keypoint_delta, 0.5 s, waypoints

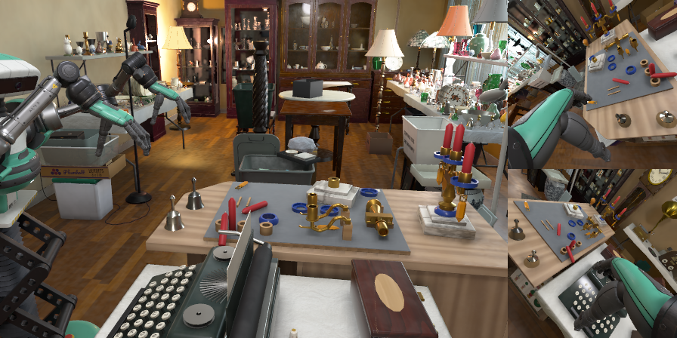R -337 280 975, 0 100 0, 98 0 20, 96, tips 15 -12 123, 21 106 124, 4 106 125, -13 107 122, -28 104 102. L -291 279 1354, 0 100 0, -98 0 -20, 96, tips 15 12 123, 21 -106 124, 4 -106 125, -13 -107 122, -28 -104 102. Base. Camera 609, 0 32 95, 100 0 0

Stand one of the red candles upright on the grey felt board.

R503501501500500500500501501 L504502501499500501499501501 B565515467
